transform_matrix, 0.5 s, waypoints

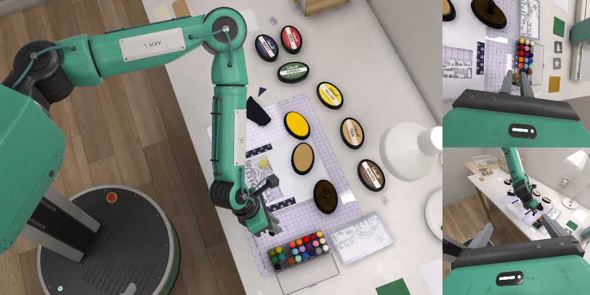R 502 -66 1275, -1 89 -45, 96 13 23, 110. L 643 229 1011, 57 7 -82, 59 -73 35, 17. Camera 724 -55 2307, -22 30 -93, 90 43 -7
right matrix: -0.265 0.964 -0.008 0.502 0.434 0.127 0.892 -0.066 0.861 0.233 -0.452 1.275; gripper: 0.110
left matrix: 0.575 0.590 0.566 0.643 0.682 -0.728 0.066 0.229 0.451 0.348 -0.822 1.011; gripper: 0.017

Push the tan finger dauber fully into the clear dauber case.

right matrix: -0.266 0.964 -0.008 0.502 0.434 0.127 0.892 -0.066 0.861 0.234 -0.452 1.275
left matrix: 0.673 0.158 0.722 0.686 0.180 -0.982 0.048 0.200 0.717 0.098 -0.690 1.005; gripper: 0.014
